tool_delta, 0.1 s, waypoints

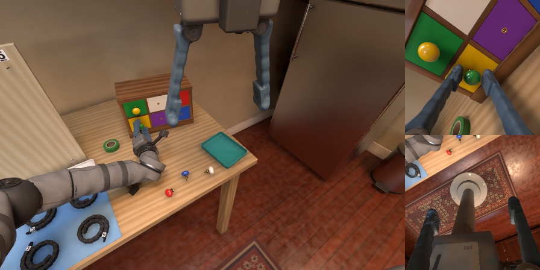R 24 175 238, 0 100 0, 96 0 27, 124. L -258 559 619, -36 11 93, 45 89 6, 35. Camera 1430, 0 70 71, 100 0 0

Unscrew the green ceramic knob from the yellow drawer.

R500500500 L500500500500500577500
